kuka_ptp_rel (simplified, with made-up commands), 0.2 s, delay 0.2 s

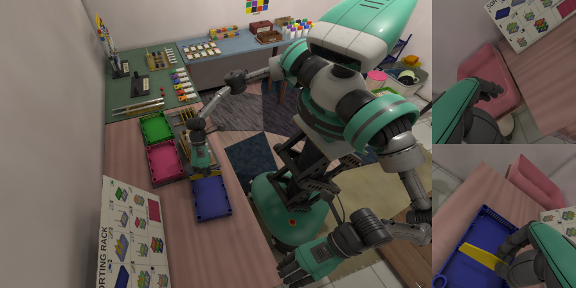R joints 69 30 -67 78 90 -62 -43, 554 -35 108, 2 2 -100, 18 98 3, 0, tips 15 39 124, 24 53 125, 7 53 125, -10 44 56, -22 42 51. L joints -5 57 34 123 62 -85 12, 426 419 236, 0 -1 -100, -100 1 0, 96, tips 15 12 123, 21 -106 124, 4 -106 125, -13 -107 122, -28 -104 102. Torso joints 246. Base. Camera 668 486 907, -20 -62 -76, -94 35 -4

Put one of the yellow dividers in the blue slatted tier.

R: PTP_REL {A1 0.38, A2 -0.37, A3 -1.48, A4 -1.55, A5 1.89, A6 0.91, A7 -1.77}
L: PTP_REL {A1 -0.05, A2 -0.05, A3 -0.10, A4 -0.11, A5 -0.07, A6 0.12, A7 -0.08}
